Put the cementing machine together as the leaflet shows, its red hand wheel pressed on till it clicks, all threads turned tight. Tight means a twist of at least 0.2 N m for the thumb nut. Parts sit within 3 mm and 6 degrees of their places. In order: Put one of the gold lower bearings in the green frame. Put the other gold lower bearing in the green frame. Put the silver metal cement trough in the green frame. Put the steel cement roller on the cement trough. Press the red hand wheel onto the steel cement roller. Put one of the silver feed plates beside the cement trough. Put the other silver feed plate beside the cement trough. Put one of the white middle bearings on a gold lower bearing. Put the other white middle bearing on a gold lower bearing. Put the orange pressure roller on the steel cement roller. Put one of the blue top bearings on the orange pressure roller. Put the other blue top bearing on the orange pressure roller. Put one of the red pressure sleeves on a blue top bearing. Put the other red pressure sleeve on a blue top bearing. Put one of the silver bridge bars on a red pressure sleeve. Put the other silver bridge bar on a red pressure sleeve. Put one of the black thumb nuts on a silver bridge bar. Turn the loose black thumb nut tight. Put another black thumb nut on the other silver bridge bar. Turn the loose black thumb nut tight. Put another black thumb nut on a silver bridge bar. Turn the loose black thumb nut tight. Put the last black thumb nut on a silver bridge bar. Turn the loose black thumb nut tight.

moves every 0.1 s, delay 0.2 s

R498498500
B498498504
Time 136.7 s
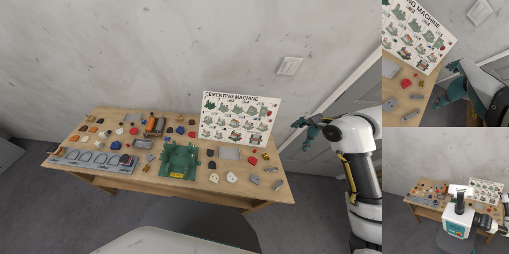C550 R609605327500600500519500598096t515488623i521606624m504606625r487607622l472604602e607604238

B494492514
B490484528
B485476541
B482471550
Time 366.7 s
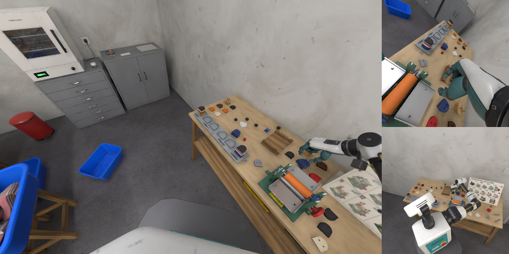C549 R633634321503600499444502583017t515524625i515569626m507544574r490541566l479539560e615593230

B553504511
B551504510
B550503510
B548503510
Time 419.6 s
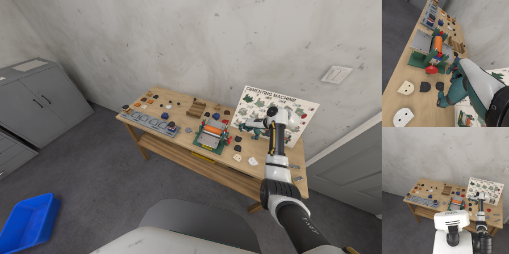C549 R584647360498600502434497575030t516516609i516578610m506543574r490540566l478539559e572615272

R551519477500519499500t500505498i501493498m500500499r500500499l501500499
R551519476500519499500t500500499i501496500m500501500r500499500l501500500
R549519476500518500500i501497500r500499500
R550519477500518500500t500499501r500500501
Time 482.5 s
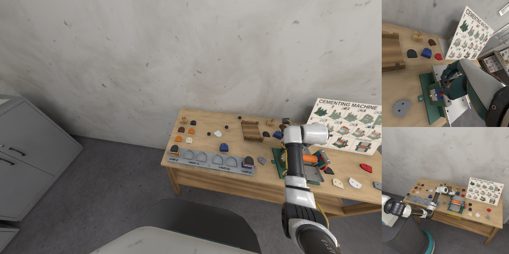C549 R634644343500600501580500559019t510530623i524562624m505566625r490543556l478542551e581619258

Rt504492501i500508501m501504500r500499503l500499503
Rt503496501i500504501r500498506l501498505
R498496499r500499504l500500503
R498489499r500500504l500500503
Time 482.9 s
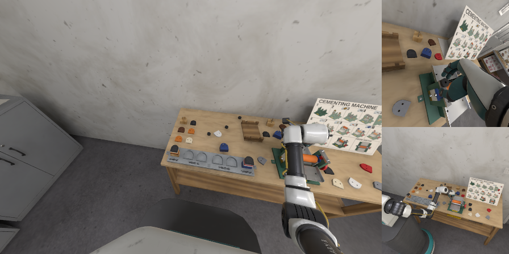C549 R634644343500600501581500559037t514521624i524572625m506573625r490542559l478541554e581619258

R498481500r499500503l500500502
R495473503500498500500
R489473509500496500500r500500502
R477477520500491500500r500500502l501500501
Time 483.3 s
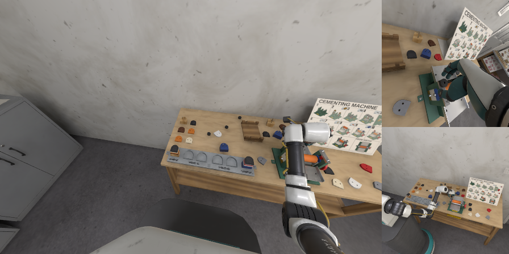C549 R633639343500600501581500559037t514521624i524573626m506573625r490541564l478540558e582618259

R467484530500486500500
R461488536500483500500r500499501
R460489537500482500500l500499501
R460490536500482500500
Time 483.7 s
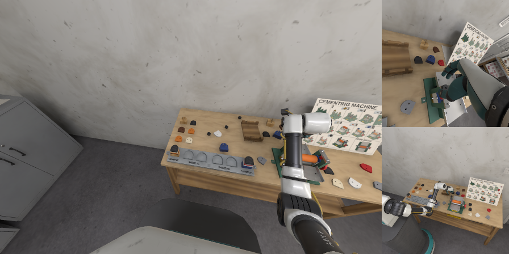C549 R625632351500600501572500570037t514521624i524572626m506572625r490541566l479540559e575616269

R460490536500483500500
R460490536500483500500
R460489537500483500500
R460489536501482500500
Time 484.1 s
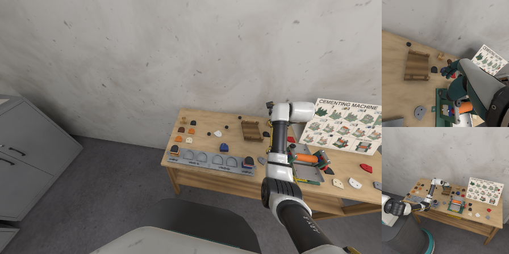C549 R610629366499600500554500584037t514521624i524572626m506572625r490540566l478539560e566611280

R464490532501484500500
R477494519
R490496507
hold
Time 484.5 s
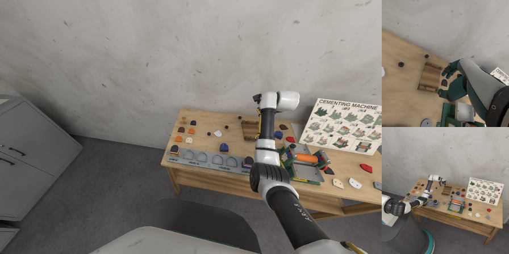C549 R596626379500600500534500594037t514521624i524572626m506572625r490540566l478539560e560605288

hold
hold
hold
R499499500500499499500
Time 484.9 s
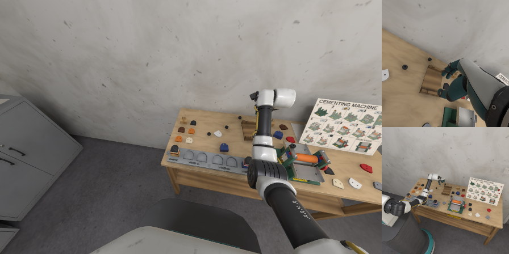C549 R595625380499600500533500594037t514521624i524572626m506572625r490540566l478539560e559605288

R499503499e501504500
R499510499500500500500e501511500
R499519499e501520500
R499525499e501525500
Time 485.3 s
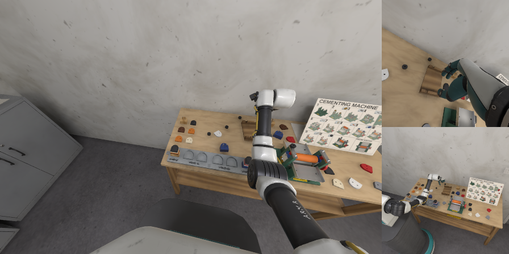C549 R595626380500600500533500595037t514521624i524572626m506572625r490540566l478539560e560605288

R499527499e501527500
R499523499e501526501
R499521499e501525502
R498520499e501525502
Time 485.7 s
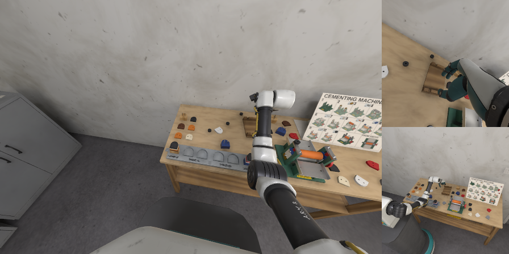C550 R595628378500600500533500594037t514521624i524572626m506572625r490540566l478539560e559606286

R499520499e501525502
R499520499e501525502
R499520499e502525502
R499521499e501525502
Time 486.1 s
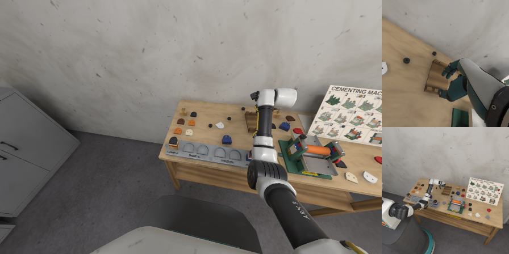C551 R595627376500600500533500594037t514521624i524572626m506572625r490540566l478539560e559607284

R499519499e502524503
R499519499e502524503
R499518500e502524503
R499516500e502524504
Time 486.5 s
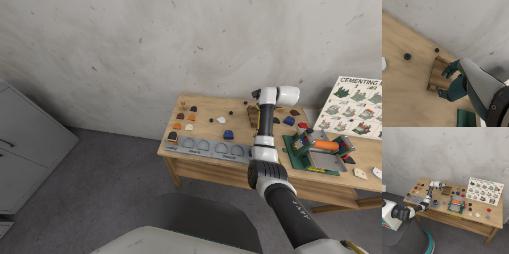C552 R594627374500600500533500594037t514521624i524572626m506572625r490540566l478539560e559607282

R499509499e502521505
R498502499e502512504
hold
hold
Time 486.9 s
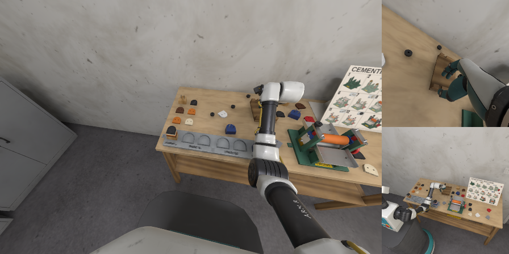C554 R593623371500600500533500594037t514521624i524572626m506572625r490540566l478539560e558607280

hold
hold
hold
R485501512500494500500t501498500i500502500m500502500
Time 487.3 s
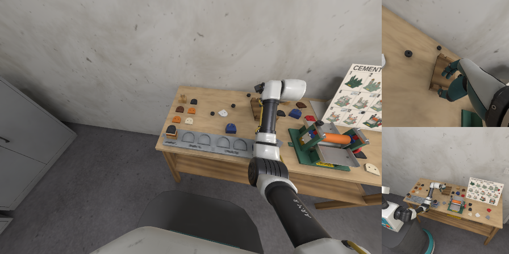C554 R593623371500600500533500594037t514521624i524572626m506572625r490540566l478539560e558607281

R471502525500487500500
R461503534500483500500
R461503535500483499500
R463503532500484499500
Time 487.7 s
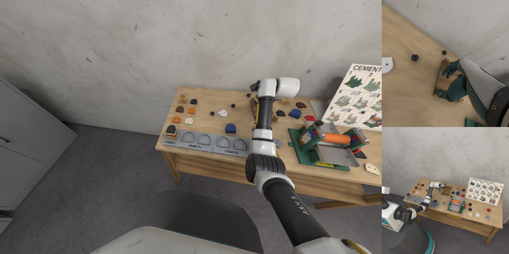C554 R585624379499600500520500598040t515519624i524574626m506574625r490540566l478539560e554602286

R466502529501485500500
R471502524501488500500
R477501519501491500500
R482500514500493500500
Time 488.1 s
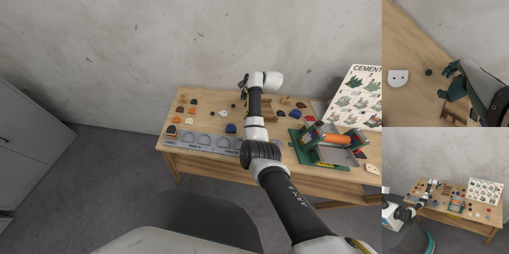C554 R572625391500600500500500600041t515519624i524574626m506574625r490540566l478539560e550593293

R486500510500494500500
R492499506
R496499502
hold
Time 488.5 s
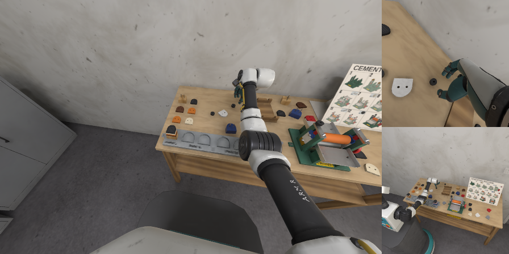C554 R567626395500600499492501600041t515519624i524574626m506574625r490540566l478539560e549587296

hold
hold
R495512501
R492525504501500500500
R492531503
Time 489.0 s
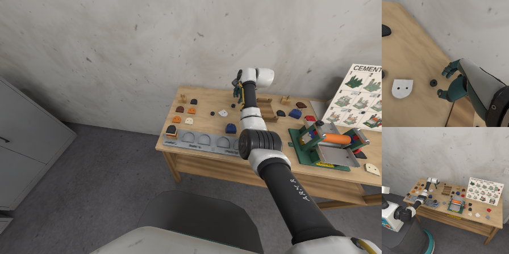C554 R567626396500600500492500600041t515519624i524574626m506574625r490540566l478539560e548587296

R496525501
R498519499
R499514499
R499507499
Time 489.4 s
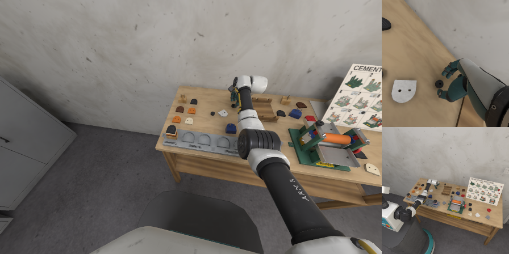C554 R565637397500600500492500600041t515519624i524574626m506574625r490540566l478539560e548587296

R499502499
hold
hold
hold
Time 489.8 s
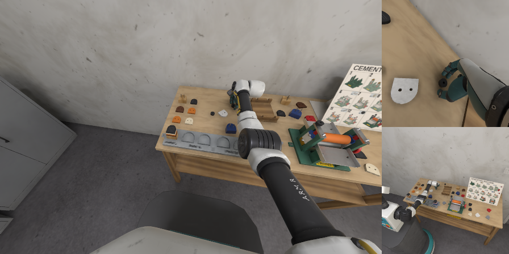C554 R565641397500600500492500600041t515519624i524574626m506574625r490540566l478539560e548586296

R499498498t500513500i500487500m500488500
R499498497
Rt500513500i500487500m500488500
Rt500505500i499493500
Rt500501499i499497499m500499500
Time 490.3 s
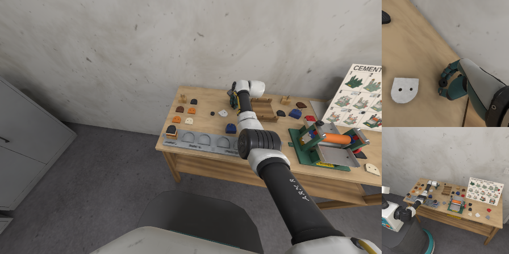C554 R565641397500600500492500600021t515529625i524564626m506564625r490540566l478539560e548587296

Rt501507498i499495498m500498499r500500499l500500499
Rt502513496i499493498m500496498r500500497l501500497
Rt502517495i499492497m500495497
Rt502515495r500500497l501501497
